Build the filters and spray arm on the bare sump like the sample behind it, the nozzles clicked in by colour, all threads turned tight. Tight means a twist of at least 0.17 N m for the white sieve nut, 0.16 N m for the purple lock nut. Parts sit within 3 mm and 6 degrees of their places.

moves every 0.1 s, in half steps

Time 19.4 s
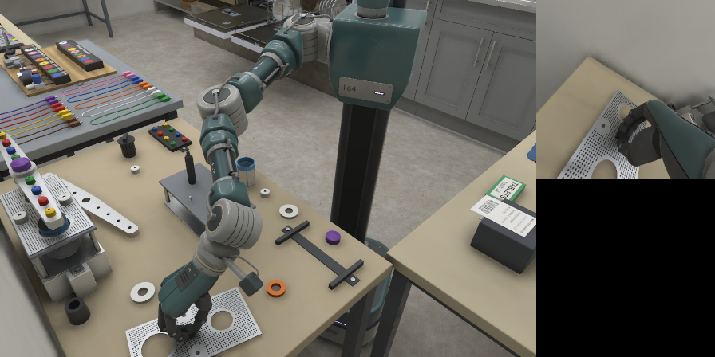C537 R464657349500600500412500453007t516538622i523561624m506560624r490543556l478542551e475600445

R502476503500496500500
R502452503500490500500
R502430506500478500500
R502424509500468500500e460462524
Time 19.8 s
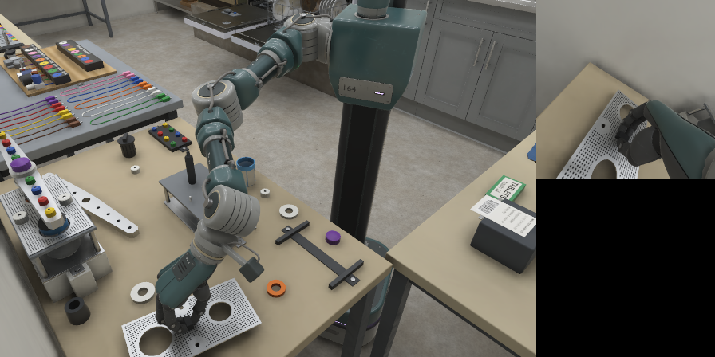C537 R464649350500600500416500446007t516538622i523561624m506560624r490543556l478542551e471597447

R501418514500462500500
R502420519500460500500
R503424526500460500500i499493498m500492496
R502428534500460500500
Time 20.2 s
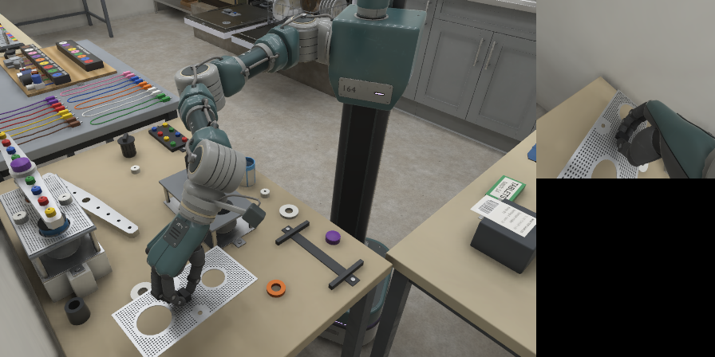C537 R464633353500600500434500425007t516538622i523561624m506560624r490543556l478542551e461590454

R501434546502460499500
R501438553502462499500
R502448560500462500500
R501454566499460498500
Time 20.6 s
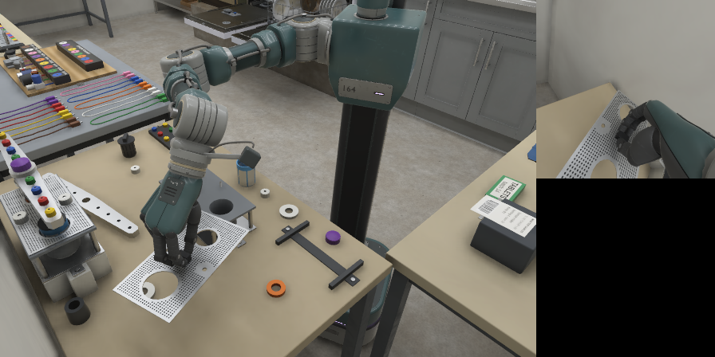C537 R463621364499600500457500410007t517538622i523561625m507560624r490543556l478542551e452586466

R500464571500460497500e459492571
R501472576502462499500e463492573
R503480577502462499500e467496575
R501486578502460499500
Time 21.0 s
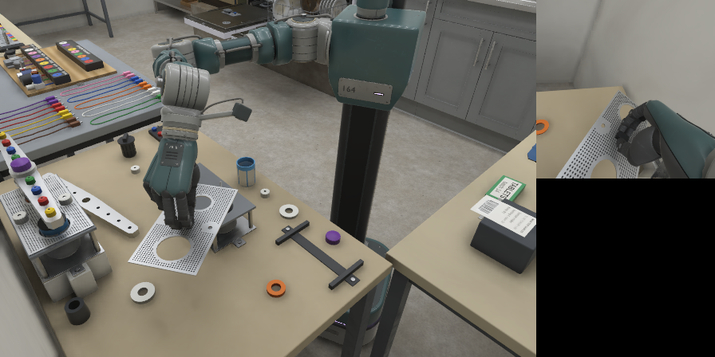C537 R463614379500600500484500401007t517538622i523560625m507560624r490543556l478542551e444584481

R500494580502460499500
R500496580500462500500
R500498580500462500500
R501500578502460499500
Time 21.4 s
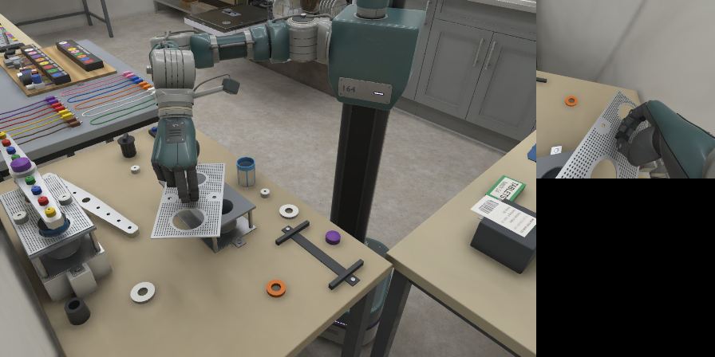C537 R462614395499600499512499401007t517538622i523561625m507560624r490543556l478542551e439586497

R501500578502460499500
R500500580502460499500
R501500581502462499500
R501502581502462499500
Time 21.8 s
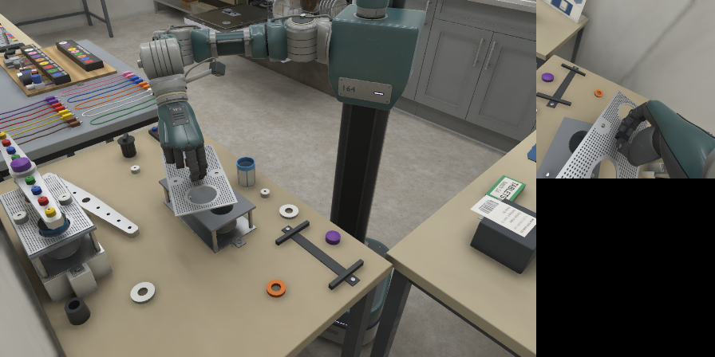C537 R462614412500600500540500408007t517538622i523561625m507560624r490543556l478542551e438586511

R501504578502460499500
R500510574502462499500
R501528556502472499500
R500550536500482500500
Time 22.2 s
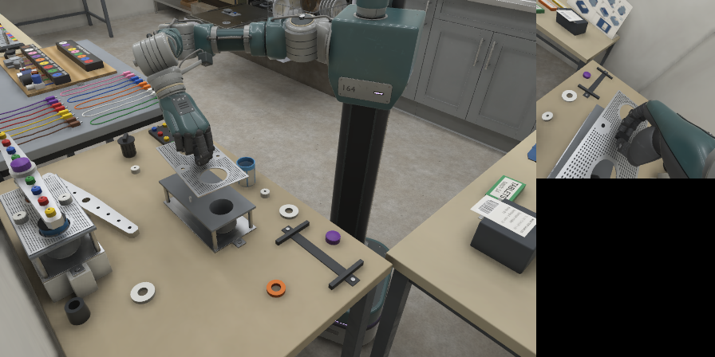C537 R461617427500600500561500421007t517538622i523560625m507560624r490543556l478542551e439586523

R502568516500490500500
R502574506
R504568502
R502556503
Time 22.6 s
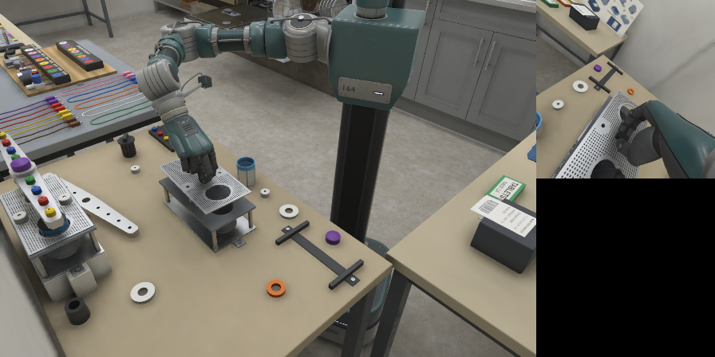C537 R461632428500600500565500424007t517538622i523560625m507560624r490543556l478542551e439588526

R501532502
hold
R503498500
hold
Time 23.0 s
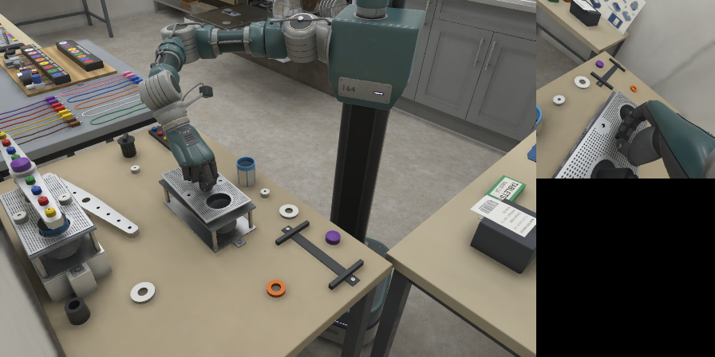C537 R461636428500600500565500424007t517538622i523560625m507560624r490543556l478542551e439589526

hold
hold
R504508499501494502500e498496491
R506516498501490502500
R505520496500492500500
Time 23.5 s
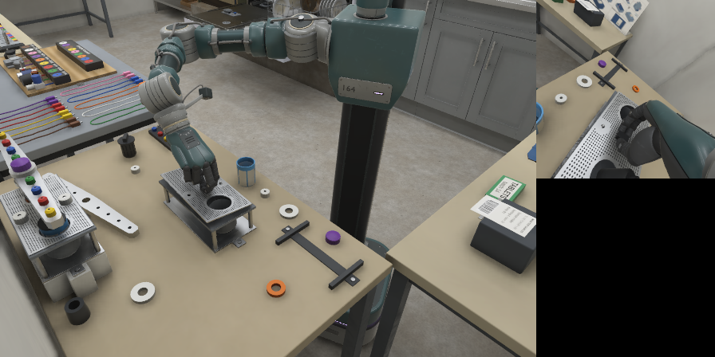C537 R461637428499600500567501426007t517538622i523561625m507559623r490543556l478542551e439589525

R502518499t499514495m499493498
R501510502
hold
hold
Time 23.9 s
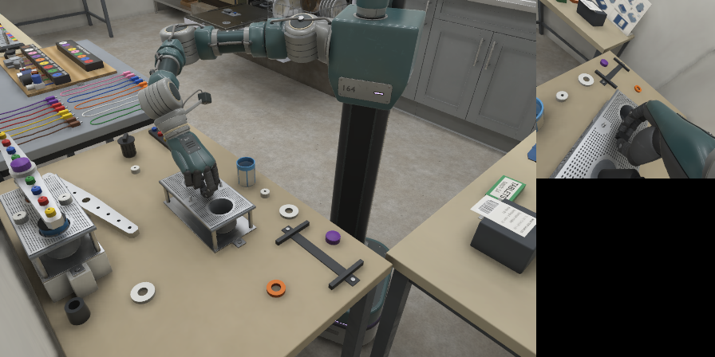C537 R462640428500600500568500427007t516538622i523560625m506560624r490543556l478542551e439589525

hold
Rt500511497i500495499m500494498
Rt500504499i500498500m500498499
Rt500499500i500501500m500501500
Rt500499500m500501500
Rt500498500i500502500m500502500
R503500500t500498500i500503500m500502500
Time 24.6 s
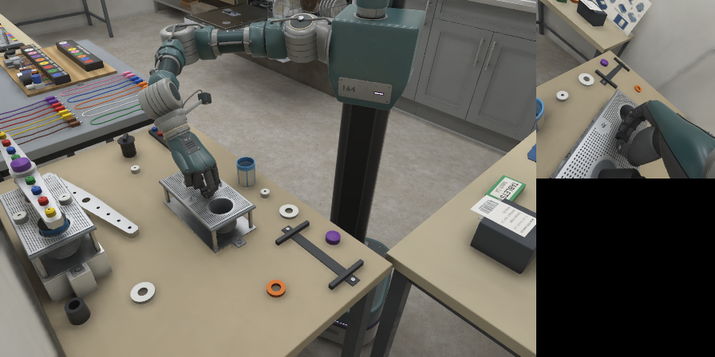C537 R461640428500600500568500427011t516536623i523562625m506562624r490543556l478542551e439589525

Rt500493500i500507500m500506500r500499501l500499501
Rt499487501i500514500m500511501r500497503
Rt499487501i500515500r500498506l501498505
Ri500514500m500507501l501499503
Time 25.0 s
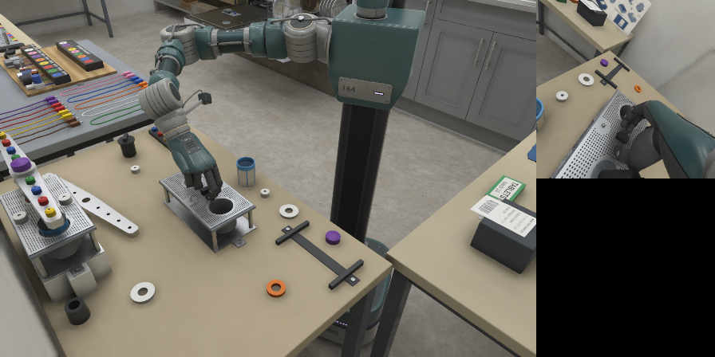C537 R462640428500600500568500427033t516525624i523576625m506571625r490540560l478540554e439589525

Rt499493501i500509501m500505501r500500503l501499506
Rt499494501i500500501m500505501r500500502
Rt500494501i500494501r500500502l500499504
Rt500494500m500504501r500500502l500500502
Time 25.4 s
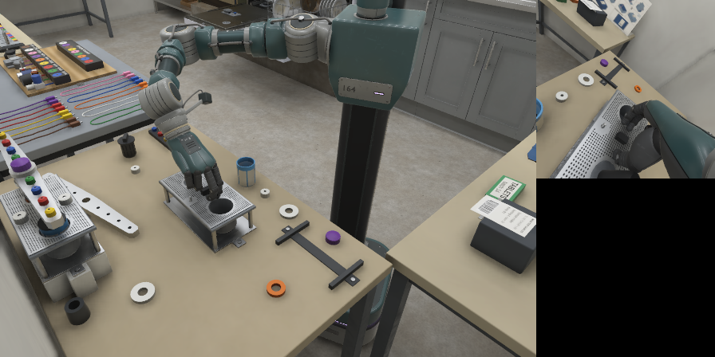C537 R462640428500600500568500427042t515520625i523579626m506574625r490540563l478539559e439589525

R501496502i501493500r500500502
R501478502i501494499r500500502
R500452503i501494499m500501500r500500502
R501420504500500500500t500498500i500499500m500498500
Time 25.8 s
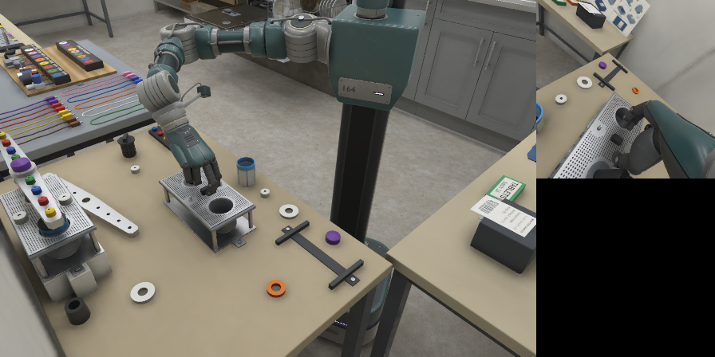C537 R461634428500600500568501427042t515517624i524572625m506576626r490540566l478539559e439589525

R505404503500498500500t500501500i500501500
R519414508500492500500t500502500m500498500
R535436515500482500500t500503500
R556466529500472500500
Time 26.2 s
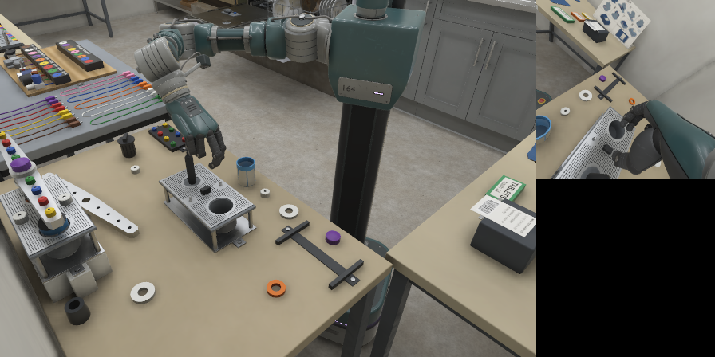C537 R466618431499600500574500433040t515519624i524573625m506574626r490540566l478539559e439586523

R570488539500466500500
R576498544500462500500
R577502546502460499500
R575514543500460497500
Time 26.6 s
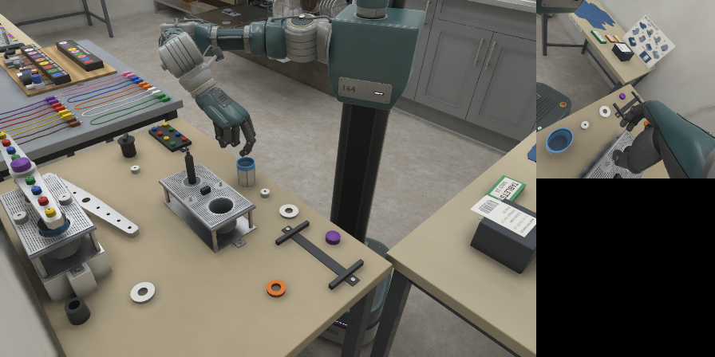C537 R481618440499600500590501456039t515519624i524573625m506574626r490540566l478539559e439586524

R571530541500460497500
R561548535500460500500e499506493
R550562527500462500500
R536574520500462500500
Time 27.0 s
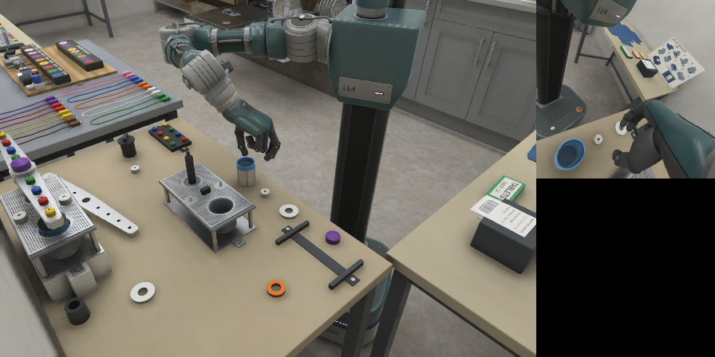C537 R492629446499600500598501483039t515519624i524573625m506574626r490540566l478539559e439588522

R527580514500460497500
R519584511500460497500
R513582507500462500500
R508572507500470500500
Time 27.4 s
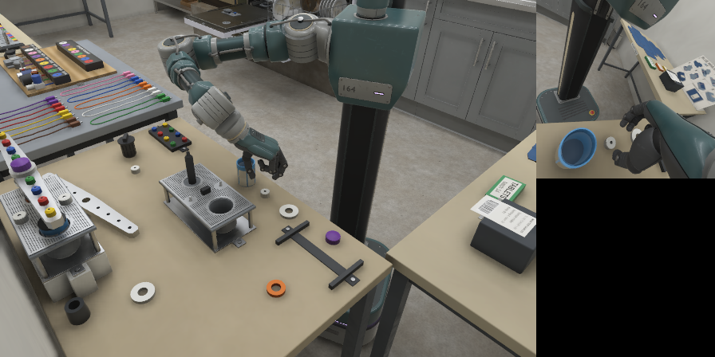C537 R496646448500600500599500511039t515519624i524573625m506574626r490540566l478539559e439595516

R504556502500478500500
R501534502
R503512500498496501500
hold
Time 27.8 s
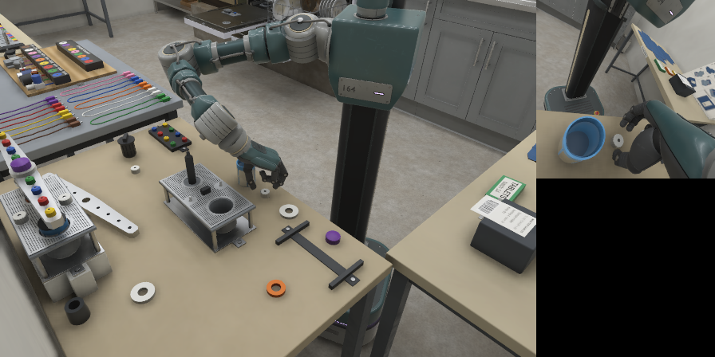C537 R496653448500600500598500518039t515519624i524573625m506574626r490540566l478539559e439598513

hold
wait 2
R502500499
hold
hold
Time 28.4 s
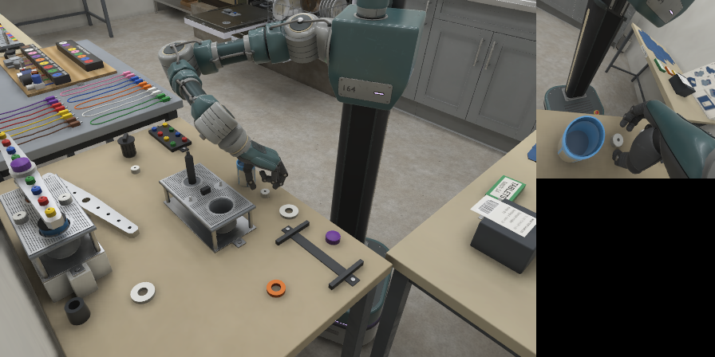C537 R495653448500600500598500518039t515519624i524573625m506574626r490540566l478539559e439598513

hold
R506514501
R507528499
R507532499
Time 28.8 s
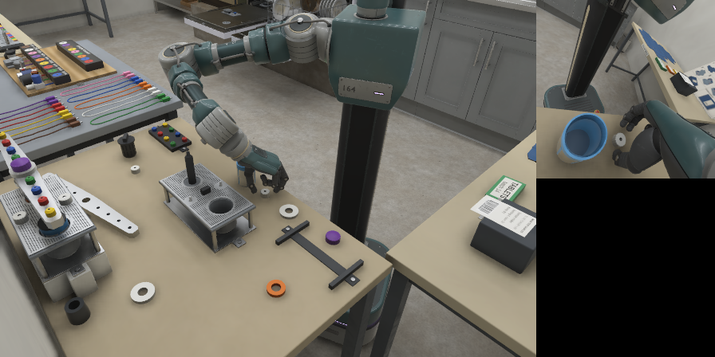C537 R496656447500600500598500518039t515519624i524573625m506574626r490540566l478539559e440599513

R506524501
R503512500
hold
hold
Rt500505500i500495500m500494500
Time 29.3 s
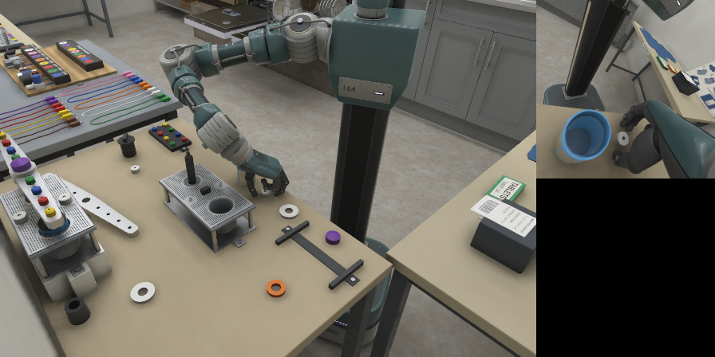C537 R496658447500600500598500518039t515520624i524573625m506574626r490540566l478539559e440601512

hold
hold
Rt500505500i500495500m500494500
Rt500505500m500494500
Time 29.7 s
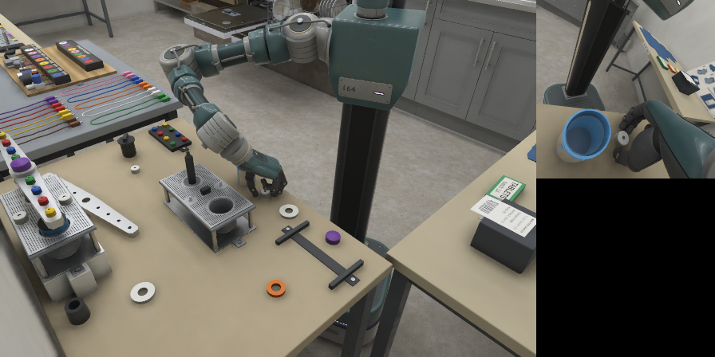C537 R496658447500600500598500518030t515523625i524568625m506568626r490540566l478539559e440601512

Rt500505500i500495500m500494500
Rt500506500i500495500m500494500
Rt500506500i500495500m500494500
Rt500507499i500495500m500494499
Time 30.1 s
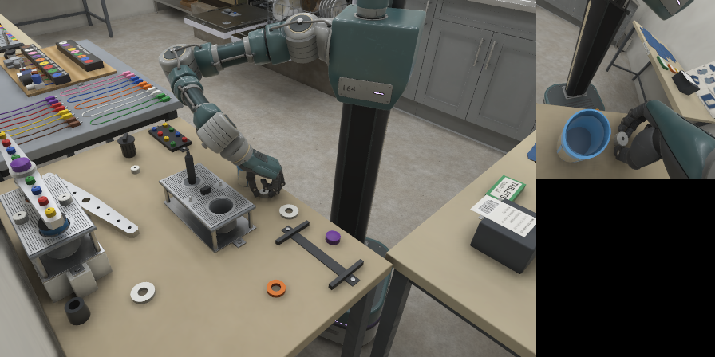C537 R496658447500600499598500518020t515526625i524562625m506561626r490540566l478539559e440600512

Rt500502499i499495500m500499499
Rt500507499i499499500m500498499
Rt500511498i499498499m500496498r500500498l501500499
Rt501515497i499496498m500494498r500500497l501500497
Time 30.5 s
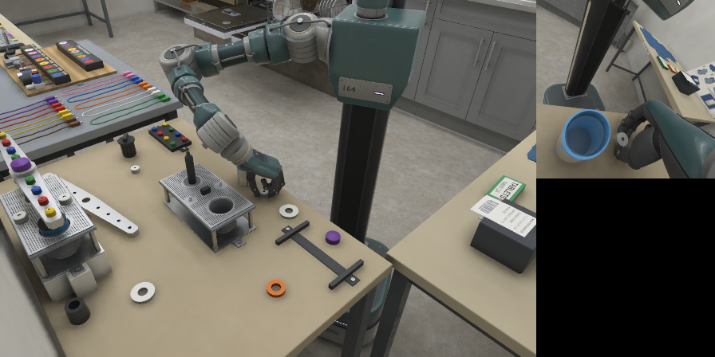C537 R496658447500600500598500518019t515527625i524561626m507560626r490540566l479539559e440601512

hold
Ri499495498m499493497r500500497
Rr500500497l501500498
Rl501500498
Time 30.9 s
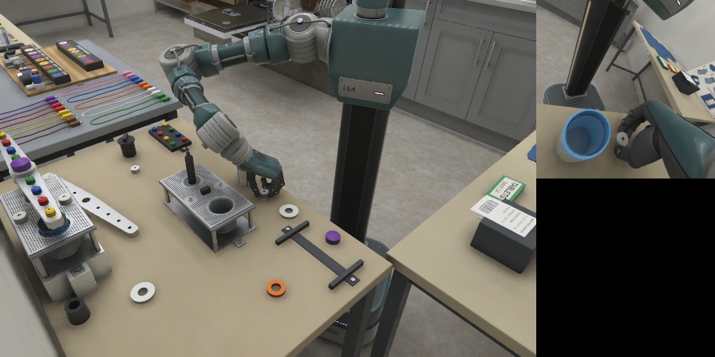C537 R496658447500600499598500518017t515528625i524561625m506559626r490540562l479540556e440600512

Rm500494498r500500497l500500498
Rl500500498
R504492502502498499500r500501497l500500498
R504472502502496499500
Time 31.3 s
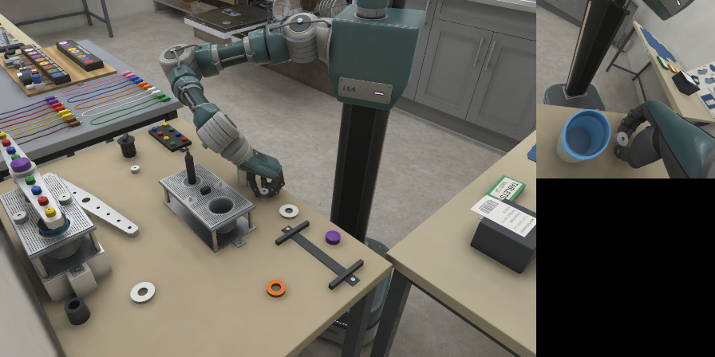C537 R496658447500600500598500518017t515528625i524561625m506559626r490540559l479540554e440600512

R500450500500486500500r500501498l500501498e495478491
R496436498500474500500e495476478
R491432495500466500500e498484468
R483434491500464500500m500493497r500501499l500501499
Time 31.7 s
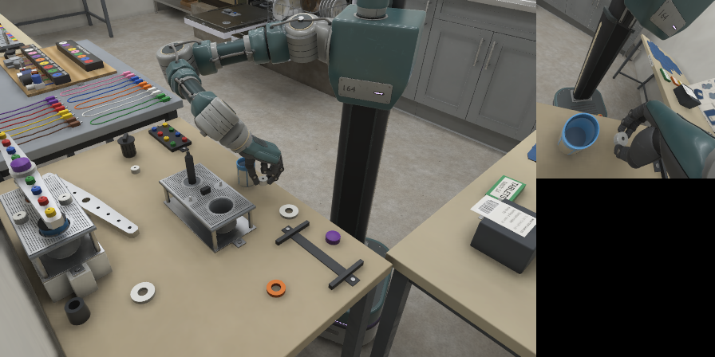C537 R495646447500600500594500534017t515528625i524561625m506560626r490541557l478541552e439597508

R470440485500462500500
R458452480500462500500
R450468476500462500500t500513496m499493497r499502499
R443482474501464502500
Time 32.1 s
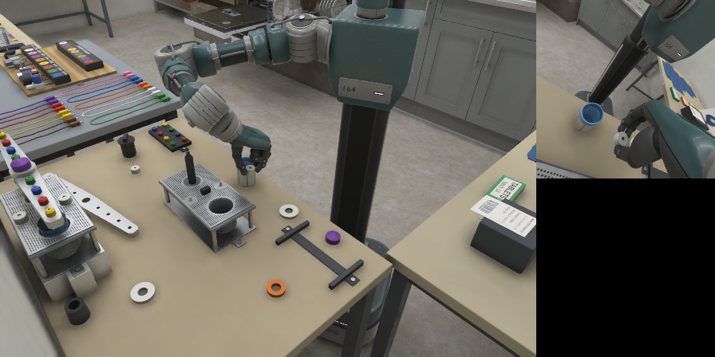C537 R487636443501600499582500558017t515528625i524561625m507560626r490542556l478541551e440595500

R439492472501464502500e506488459
R438498470500462500500e504476463
R443502474500466500500e504470466
R454504481500472503500e503472475
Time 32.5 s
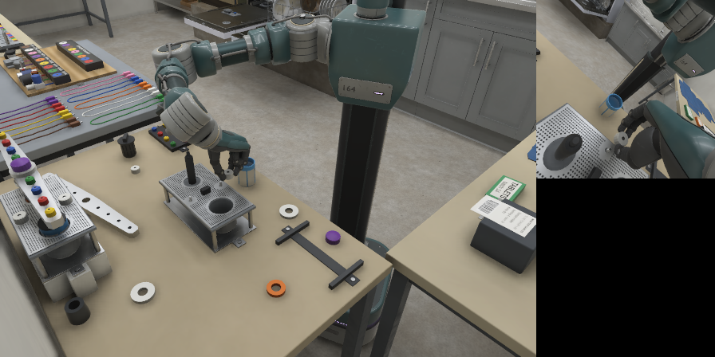C537 R474635437501600500564499577017t515528625i524561625m506560626r490543556l478542551e441591492

R470504488500480503500e502480486
R486502496e501490494
hold
hold
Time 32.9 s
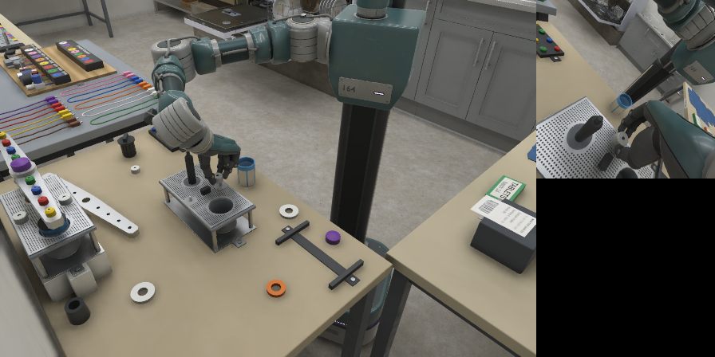C537 R469636435500600500557500582017t515528625i524561625m506560626r490543556l478541551e441588490

hold
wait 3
R506500501
hold
hold
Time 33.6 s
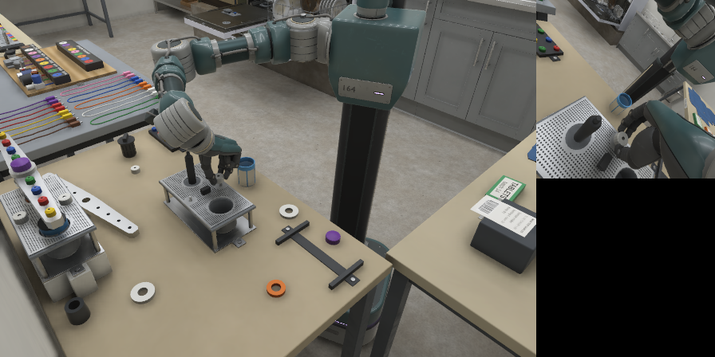C537 R470636435500600500557500582017t515528625i524561625m506560626r490543556l478541551e441588490

R501498502
R501500502
R504506502
R508512501t499512497e500496497
R508514501e500494497
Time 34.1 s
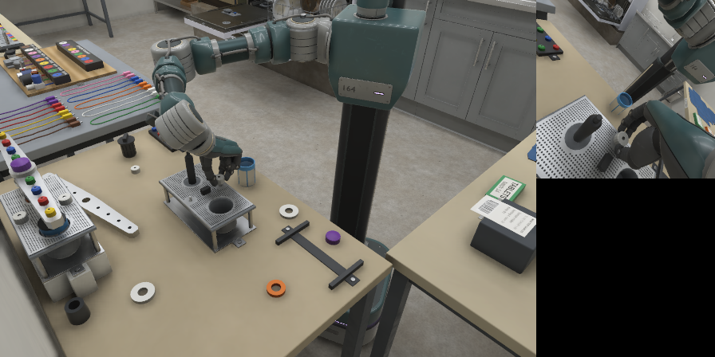C537 R470637435500600500557500582017t515528625i524561625m506559625r490543556l478542551e441588490

R506514501500504500500e498492504
R503514500500522500500e497500512
R500504500500546500500e492500532
R501498502498576501500
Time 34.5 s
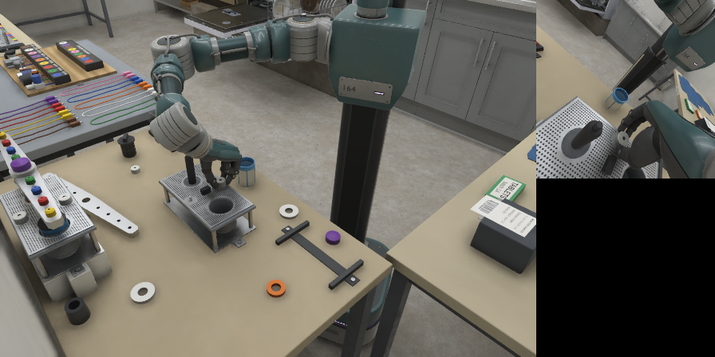C537 R470640435500600500574500568017t513528624i524561625m506560626r490543556l478541551e440587493

R503500500498600501500
R500500500500612500500
R500500500500616500500
R500500500501616502500t503512498
